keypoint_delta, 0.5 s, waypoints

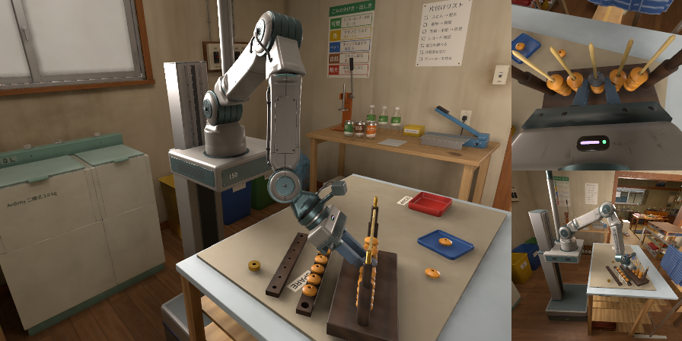R 207 397 542, 70 64 -30, -39 -1 -92, 28. Base. Camera 489, -1 33 94, 100 4 0

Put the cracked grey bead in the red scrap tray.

R502397502498501496502501504 B500500500
